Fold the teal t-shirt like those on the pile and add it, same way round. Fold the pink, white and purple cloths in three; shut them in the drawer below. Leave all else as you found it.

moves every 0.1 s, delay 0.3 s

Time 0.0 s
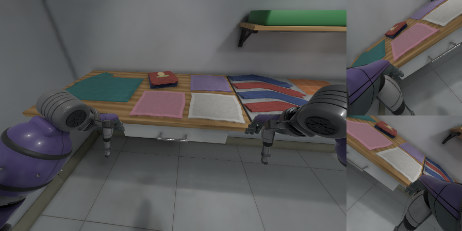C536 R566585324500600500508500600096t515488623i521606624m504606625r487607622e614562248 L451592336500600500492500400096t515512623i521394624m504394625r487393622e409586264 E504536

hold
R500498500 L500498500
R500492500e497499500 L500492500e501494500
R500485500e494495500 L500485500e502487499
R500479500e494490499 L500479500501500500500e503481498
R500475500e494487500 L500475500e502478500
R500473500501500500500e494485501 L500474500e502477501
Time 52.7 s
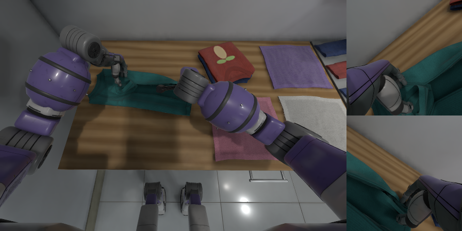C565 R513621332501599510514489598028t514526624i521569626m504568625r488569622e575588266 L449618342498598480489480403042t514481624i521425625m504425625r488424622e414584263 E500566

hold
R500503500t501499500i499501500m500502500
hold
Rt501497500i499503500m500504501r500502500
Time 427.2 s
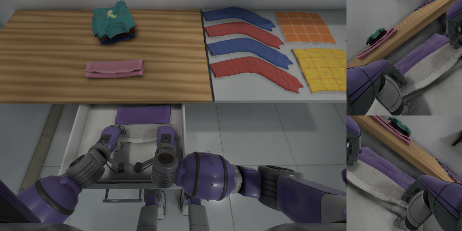C565 R492647286500599513501487599043t515518625i521576626m504576626r487577622e567600243 L448647286500599513499513401044t515483624i521423626m504423625r487423622e402578199 E500566

R500497500 L500497500
R500494500499500500500e501498504 L500494500499500500500
R500491501e501498505 L500491501
R500490501499500500500e501499504 L500490501498500500500
R500488501499500500500 L500488501
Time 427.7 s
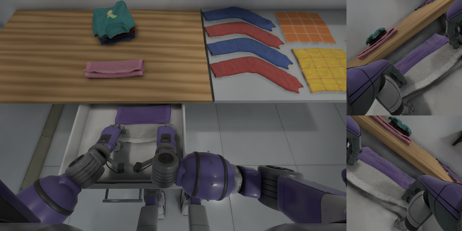C565 R492646286500599512501488599046t515517624i521577626m504577626r487578622e567600243 L448646286500599512499512401046t515483624i521423626m504423625r487422622e402578200 E500566

R500486501498500500500 L500485502499500500500
R500484502 L500483503499500500500
R501482503499500500500 L502482503498500500500
R503479506499500500500 L504480506
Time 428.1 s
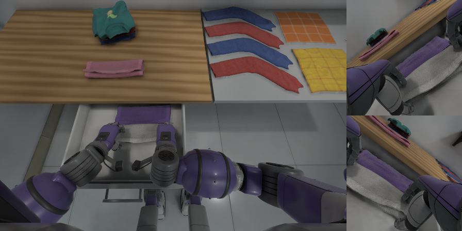C565 R492642286500599510501490599046t515517624i521577626m504577626r487578622e567600244 L448642286500599510499510401046t515483624i521423626m504423625r487422622e400577201 E500566

R505476509e503496511 L506477510e495501515
R508475513499500500500 L509475514
R511475517 L511474517499500500500
R512476518 L511475518
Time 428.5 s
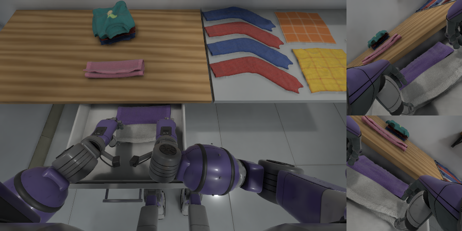C565 R493634288500600508501492600046t515516624i521577626m504577626r487578622e567599246 L449634288500600508499508400046t515483624i521423626m504423625r487422622e397575204 E500566

R512476520 L512476519
R512479520 L512480519501500500500
R511482520502499500500e509492515 L512482520502499500500
R511484521503499500500e511491514 L511484520503499500500
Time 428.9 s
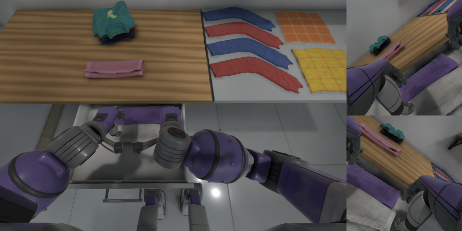C565 R497623295500600508501492600046t515516624i521577626m504577626r487578622e569597251 L453623295500600507499507400046t515483624i521423626m504423625r487422622e398579213 E500566

R512485522504499500500 L512485521503499500500
R512486523504499500500 L511486522504499500500
R511489522503499500500 L511488521503499500500
R510490522503500500500 L511490520503499500500
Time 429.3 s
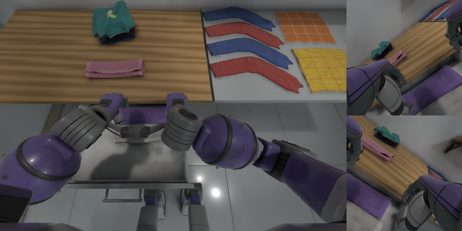C565 R502616303500599510500490599046t515516624i521577626m504577626r487578622e572594257 L458616303500599511500511401046t515483624i521423626m504423625r487422622e403586222 E500566

R510491521503500500500 L510492519503500500500
R509493519503499500500 L509493517503500500500
R507495515 L507494515
R505497509501500500500e505495505 L504497509
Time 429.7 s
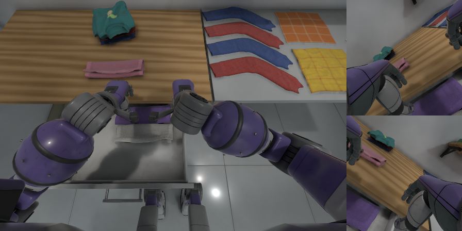C565 R507611313500599515499485599046t515516624i521577626m504577626r487578622e576591260 L463611312499599515501515401046t515483624i521423626m504423625r487422622e410591231 E500566

hold
hold
hold
hold
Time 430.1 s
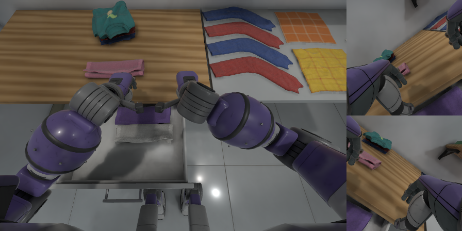C565 R510609318500599517498483598046t515516624i521577626m504577626r487578622e579588262 L465609317499599517501517401046t515483624i521423626m504423625r487422622e414593236 E500566

hold
B499501500
B497505500
L500500500 B494510500
B491516500
B489521500
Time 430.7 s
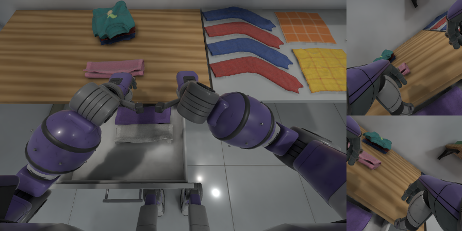C565 R510609318500598517498483598046t515516624i521577626m504577626r487578622e579588263 L465609317499599517501517401046t515483624i521423626m504423625r487422622e414593236 E500566

B486525500
B484529500
B482532501
B480535501
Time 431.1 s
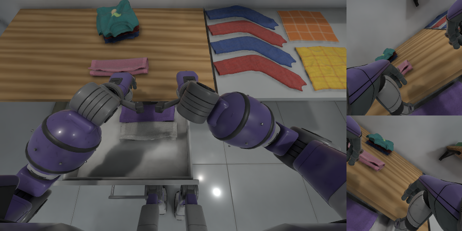C565 R509609318500598517498483598046t515516624i521577626m504577626r487578622e579588263 L465609317499599517501517401046t515483624i521423626m504423625r487422622e414593237 E500566

B479537500
B479538500
B479538500
B479537500
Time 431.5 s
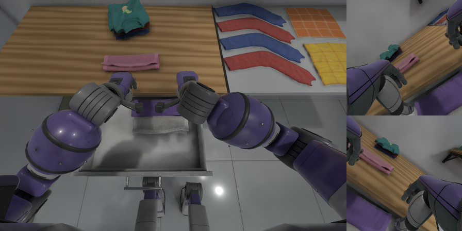C565 R510609318500599517498483598046t515516624i521577626m504577626r487578622e579588263 L465609317499599517501517401046t515483624i521423626m504423625r487422622e414593236 E500566

B480536500
B481535501
B482532501
B484528500
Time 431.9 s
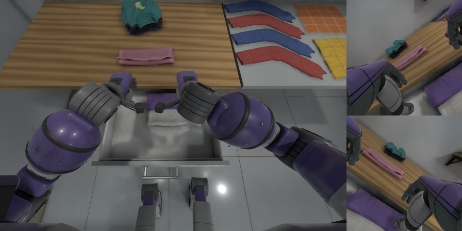C565 R510609318500598517498483598046t515516624i521577626m504577626r487578622e580588263 L465609317500599517501517401046t515483624i521423626m504423625r487422622e414593237 E500566

B487524500
B490519500
B492514500
B495509500
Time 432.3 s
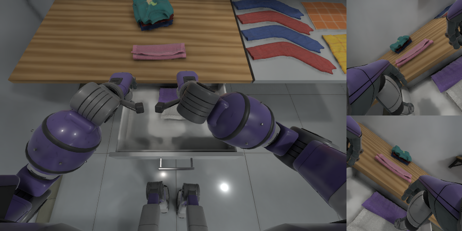C565 R510609318500598517498483598046t515516624i521577626m504577626r487578622e580588263 L465609317500599517501517401046t515483624i521423626m504423625r487422622e414593237 E500566

hold
hold
hold
R501500509 L501500509
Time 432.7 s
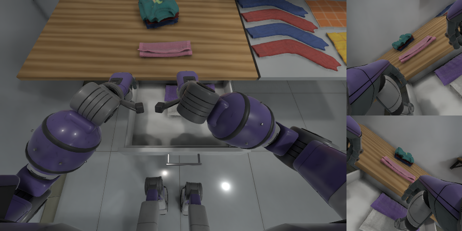C565 R510609318500598517498483598046t515516624i521577626m504577626r487578622e580588263 L465609317500599517501517401046t515483624i521423626m504423625r487422622e414593237 E500566

R501499518 L501499518
R502499526 L503499526
R503500531501500500500 L503500530501500500500
R504500534 L504500533
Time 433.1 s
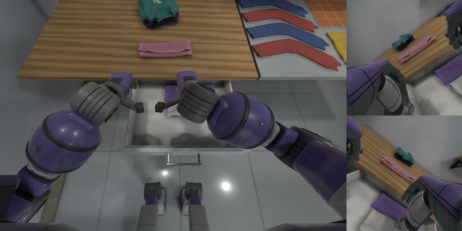C565 R510609319500598517498483598046t515516624i521577626m504577626r487578622e579588263 L465609318499599517501517401046t515483624i521423626m504423625r487422622e414593238 E500566

R504499537501499500500e499490515 L504499536501499500500
R504499539e498489517 L504498539501499500500
R504499539m500499500e496490516 L504499539m500501500r500501500
R504499540501500501500e494491515 L504499540502500500500
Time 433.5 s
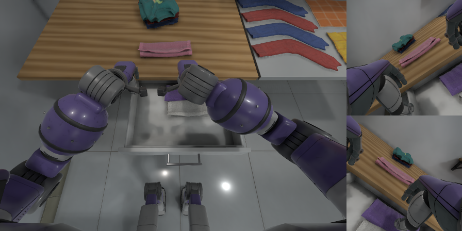C565 R511609331500598518498482598046t515516624i521577626m504577626r487578622e578586268 L467609330499598517501517402046t515483624i521423626m504423625r487422622e419593247 E500566

R504498540502500501500e492490515 L504499539
R504499540t500501500e491490515 L504499539
R504499538i500499500r500499500e490490515 L504499537501499499500t500499500i500501500
R503500534501499500500e490491514 L504499534
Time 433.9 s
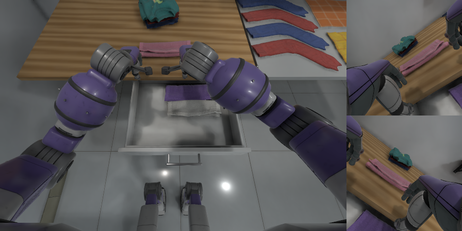C565 R513609348500598518497482598046t515516624i521577626m504577626r487578622e576581275 L469609347499598518502518402046t515484624i521423626m504423625r487423622e425592259 E500566

R503499532e490490513 L503499532502500500500
R502499527502500500500e491491511 L503499527
R502499522 L502500522
R501500513 L502500513
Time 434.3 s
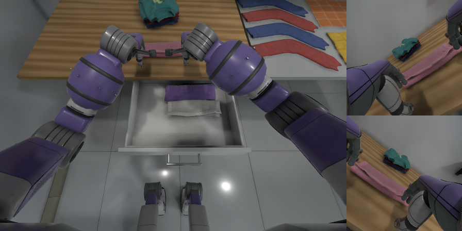C565 R515608364499598519497481598044t515517624i521576626m504576626r487577622e572577281 L470608363500598519503519402045t515483624i521424626m504423625r487423622e431588269 E500566

hold
hold
hold
hold
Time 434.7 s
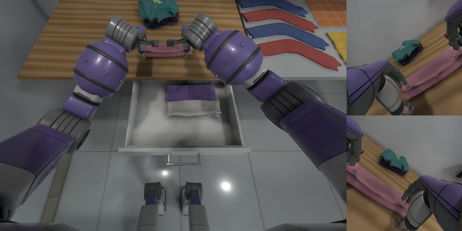C565 R515608373499598521497479598044t515517624i521576626m504576626r487577622e569574285 L471608372499598520503520402044t515483624i521424626m504423625r487423622e435585275 E500566

hold
R500502504 L499501505
R500503509499500500500i500501500 L499503509500499500500
R500505514 L500504513499499500500
R500505515499499500500 L500505514
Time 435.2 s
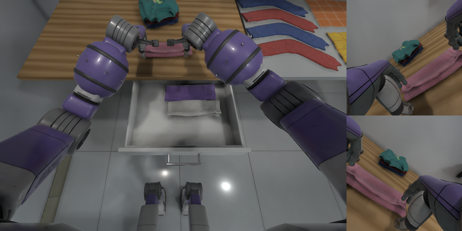C565 R515608373499598521497479598044t515517625i521576626m504576626r487577622e569574285 L471608372499598521503521402044t515483624i521424626m504423625r487423622e435585275 E500566

R500506515 L499506515499500500500
R499506516499500500500m500501500r500501500 L499507515t500501500i500499500r500499500
R499508514499500500500 L499508513499500500500
R500508513499500500500 L499508512
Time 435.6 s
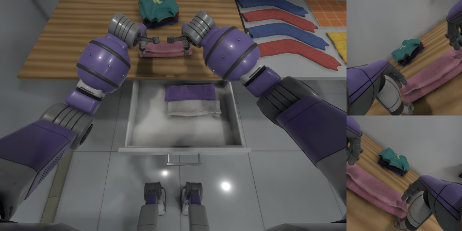C565 R516610378499598519497481598045t515517624i521577626m504576626r487577622e566572287 L471610377499598520504520402044t515483624i521424626m504423625r487423622e437583278 E500566

R501510510 L500509510499500500500
R500509507499500500500t500499500 L500509507499500500500m500499500
R500509504 L500510503
R500509502 L500510501
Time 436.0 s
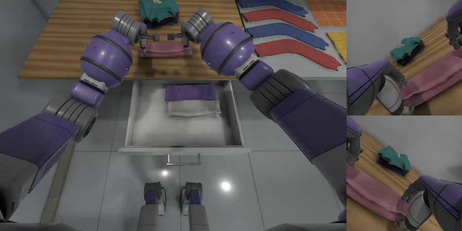C565 R515613384499598518496482598045t515517624i521577626m504577626r487578622e561570290 L471613382499598518504518402045t515484624i521423626m504423625r487422622e440580282 E500566

R500510500 L500510500
R500510499 L500510500
R500510500 L500510500
R499509500 L500509500
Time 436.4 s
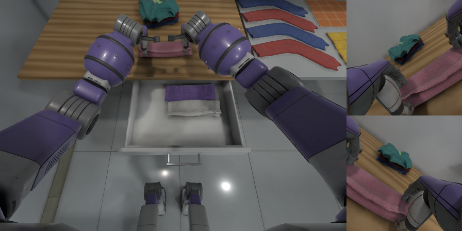C565 R516617386499599517496483599046t515516624i521577626m504577626r487578622e558570291 L471617384499598517504517402046t515484624i521423626m504423625r487422622e442580283 E500566

R500509500 L500508500
R500507500 L500507500
R500504500
hold
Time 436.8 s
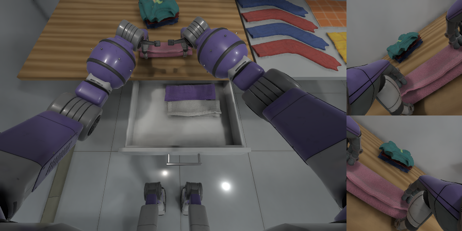C565 R515621386499599517496483599046t515516624i521577626m504577626r487578622e557571290 L471621384499599517504517402046t515484624i521423626m504423625r487422622e442580283 E500566

hold
Rt501501500i500499500m500499500r500498500 L500502501t501498500i500502500m500502500r500502500
R500503501501500500500t501505499i500497499m500498499r500494500 Lt501493500i500504500r500506500
R500503502t501512498i500493499m500496499r500494500 L500503502501500500500t501484498i500509499m500504500
R500503502502500500500t502519496i500489498m500494498 L499503502502499500500t502478496i499513498m500506499r500505500
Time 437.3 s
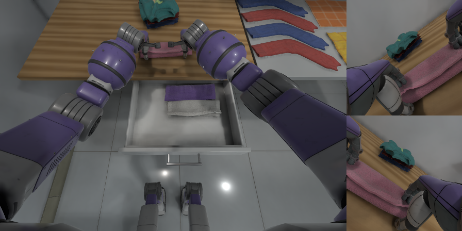C565 R515622386499599517496483598046t514516624i521577626m504577626r487578622e556571290 L471622384499598517504517402046t515484624i521423625m504422625r487422622e443581283 E500566

R500502502t501519496i500488498m500494499r500497500 L499502502502499500500t501481495i499513497m500507498r500504500
R500502501501500500500t501514497i500490498m500494499r500496500 L500501502501500500500t501487497i500511498m500507499r500506500
R500501502501500500500t500509498i500492499m500494500r500495500 L499501502501500500500t500494499m500506500r500506500
R500502502502500500500t500506499i500493499m500494500r500495500 L499501502502500500500i500506499r500505500
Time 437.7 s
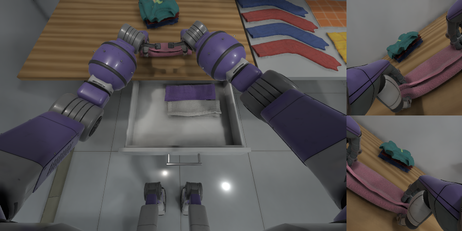C565 R515623387499598519496481598025t516531622i521569624m504572624r487571622e556571290 L471623385499598519504519402021t516466622i521432625m504428624r487429622e443581282 E500566

R500501502t500505499i500493499m500495500r500496500 L499502502t499498500m500503500r500504500
R500501502501500500500t500505499i499493499m500495500r500496500 L499502502501500500500t499499500i500504499r500504500
R500502502501500500500r500496500 L499502502501500500500t499500501i500503500
R500502502502500500500t500506498i500493498m500496499r500496500 L499502502501500500500t499498500i500504500m500502501r500503500
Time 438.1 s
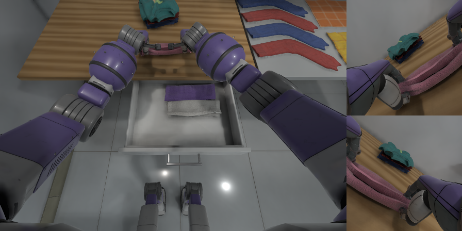C565 R515623388499598522496478598008t517541620i521562624m504566624r487565622e556571290 L471623386499598522504522403010t517460621i521437624m504434624r487435622e443581282 E500566

R501502502t500505499r500497500 L499502502502500500500t500492497i500508498m500504500
R501502502501500500500t500507498m500496499 L499502502t500490496i500509497m500505499r500502500
R500502503501500500500t500509497i499492498 L499502502501500501500t500488496i500510497m500505499r500502500
R500502503502500500500t500510496m500496499r500499500 L499502503501500501500
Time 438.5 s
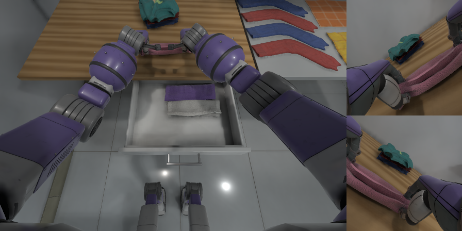C565 R515623389499597524496476597007t517540621i521561624m504563624r487561622e556572290 L471623387499597524504524403009t517461622i521438624m504436624r487439622e443581282 E500566

Ri499491497m500496499r500499500 L499502503502500500500r500502500
R501502502501500500500t501511496i500491497m500496499r500498500 Lt500488496i499510497m500504499
R501502502501500500500i500490497m500496499 Lr500502500
R501502502m500496499 L499502502i499511497m500505499
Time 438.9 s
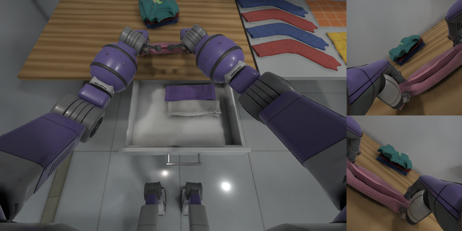C565 R515623390499597526496474596005t516540621i520560624m504561624r488559622e555572290 L471622388499597526504526404006t517460622i521440624m504439624r487441622e444581282 E500566

Rt501512496 Lt500487495
Rm500495499r500499500 Li499512496r500501499
Ri500489497 Lt501486495m500505498r500502499
Rr500499500 L499503500
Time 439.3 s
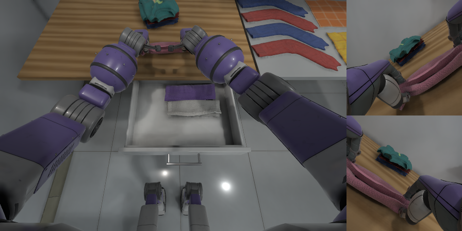C565 R515623390499596527496473596005t516540621i521560625m504561624r488557622e555572290 L471622388499596527504527404006t517460622i521440625m504439625r487443622e444581282 E500566

Rt501513495m501495498r500499500 Li500512496r500501500
Ri499488496m501494498r500498500
hold
Rt500514495 Lt501485494
Lm501505498r500501500
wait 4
R501499500 L499499500
R501496499 L499496499500500500500
R501492499t501515495 L499492498
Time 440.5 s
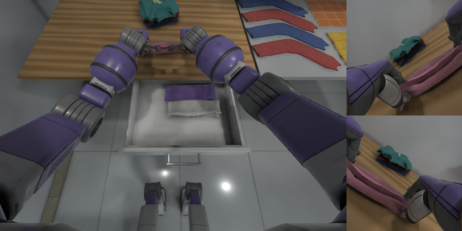C565 R515623390499596527496473596004t517540622i520560625m504560625r487555622e555572290 L471622388499596527504527404005t517460622i521440625m504440625r487444622e444581282 E500566

R501489498m500494498r500499500 L499489498
R501486498t501515494i500487495 L500487498
R501486497500501500500i500486495m500493497r500499500 L500487497e493498501
R500485498r500499500e508496502 L500485497
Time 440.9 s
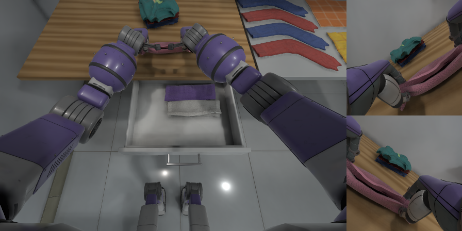C565 R515620389499596527496473596004t517541622i520560626m505560625r487555622e556572289 L471620387499596527504527404005t517460622i521440625m504440625r487444622e443582281 E500566

R500485497 L499485497
R500485498 L500485497
R500487497 L501486497
R500487497 L500486498
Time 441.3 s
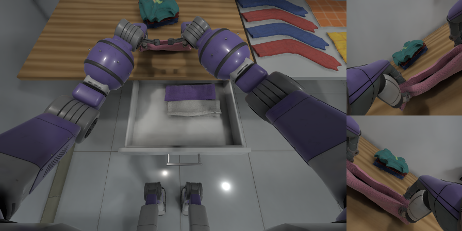C565 R515614388499596527497473596004t517541623i522560626m504559625r487554622e559571289 L471614386499596527504527404005t517460622i521440625m504440624r487445622e440581281 E500566

R500488497 L500488498
R500490498 L500490498
R501492499 L500492499
R500495500 L500495500
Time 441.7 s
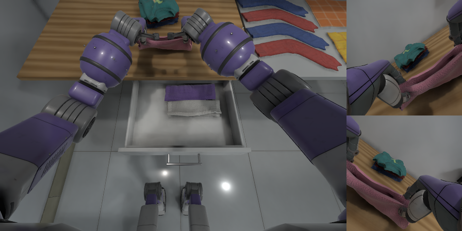C565 R515608387499596527497473596004t517541623i522560626m504559625r487554622e562570290 L471608385499596527504527404005t517460622i521440625m504440624r487445622e439581282 E500566

R500498500
hold
hold
hold
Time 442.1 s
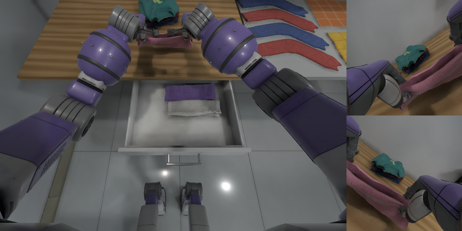C565 R515606387499596527497473596004t517541623i522560626m504559625r487554622e563570290 L471605385499596527504527404005t517460622i521440625m504440624r487445622e439580282 E500566

R501500495 L501500494500501500500
R503500489 L502500489
R504500485 L503500486
R504500484499501500500 L504500485499500500500
R504500484 L504500484
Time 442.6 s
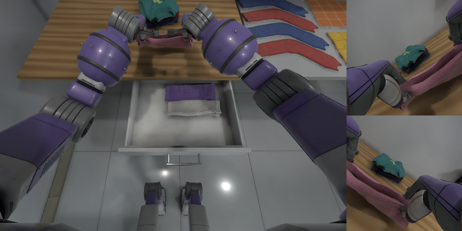C565 R516606385499596527497473596004t517541623i522560626m504559625r487554622e563570289 L471605383499596527503527404005t517460622i521440625m504440624r487445622e438581281 E500566

R504501483 L504500483
R505500481 L505500482
R505500480499500500500e515504491 L506500481499500500500
R506500479e516502491 L506500480
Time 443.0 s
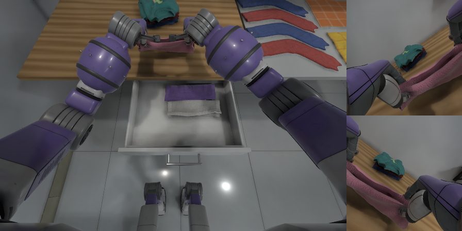C565 R517606379499596527498473596004t517541623i522560626m504559625r487554622e568573286 L473605377500596527503527404005t517460622i521440625m504440624r487445622e437584278 E500566

R506501479498500500500 L506501480498501500500
R507500478 L507500479
R508500477 L508500478
R509500476499500500500 L508500476499500500500
